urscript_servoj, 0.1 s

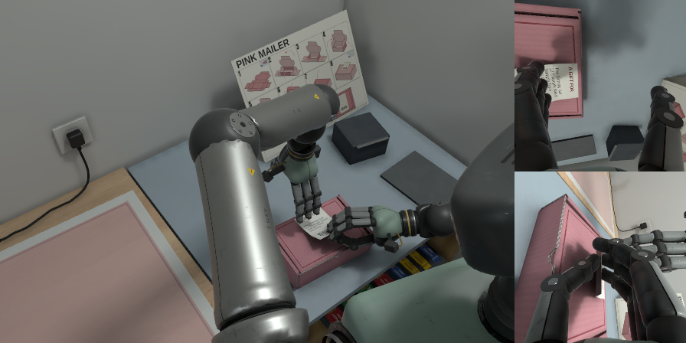R joints 54 60 -101 107 11 19 72, 494 -79 111, 35 90 -24, 38 10 92, 0, tips 0 -8 145, 23 0 145, 0 7 146, -23 3 146. L joints 103 -3 -122 70 -62 15 -5, 618 -23 146, 14 2 -99, 97 17 14, 126, tips 0 76 145, 23 -74 147, 0 -74 147, -23 -74 147. Torso joints 778. Base. Camera -78 323 1059, 63 -23 -74, -35 -94 0
servoj([0.9353, 1.0537, -1.7691, 1.8611, 0.1880, 0.3271, 1.2534]) # right
rq_move(255) # right
set_thumb([0.000, -0.008, 0.145]) # right
set_index([0.023, 0.000, 0.145]) # right
set_middle([0.000, 0.007, 0.146]) # right
set_ring([-0.023, 0.003, 0.146]) # right
servoj([1.7963, -0.0558, -2.1213, 1.2197, -1.0879, 0.2537, -0.0812]) # left
rq_move(0) # left
set_thumb([0.000, 0.076, 0.145]) # left
set_index([0.023, -0.074, 0.147]) # left
set_middle([0.000, -0.074, 0.147]) # left
set_ring([-0.023, -0.074, 0.147]) # left
set_torso([0.778])
set_base([0.000, 0.000, 0.0000])

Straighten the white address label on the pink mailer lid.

servoj([0.9365, 1.0545, -1.7688, 1.8617, 0.1871, 0.3270, 1.2539]) # right
set_thumb([0.000, -0.004, 0.143]) # right
set_index([0.023, 0.001, 0.145]) # right
set_middle([0.000, 0.001, 0.144]) # right
set_ring([-0.023, 0.001, 0.146]) # right
servoj([1.7843, -0.0741, -2.1272, 1.1896, -1.0849, 0.2606, -0.0889]) # left
